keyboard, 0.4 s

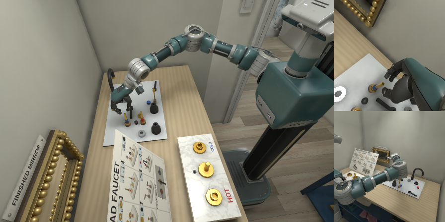R -221 599 560, 0 100 -1, -96 -1 -29, 22, tips 15 28 124, 24 65 125, 7 65 126, -10 40 66, -21 39 60. Base. Camera 717, -2 74 68, 100 2 0

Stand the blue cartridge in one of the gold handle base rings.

> f7 s2
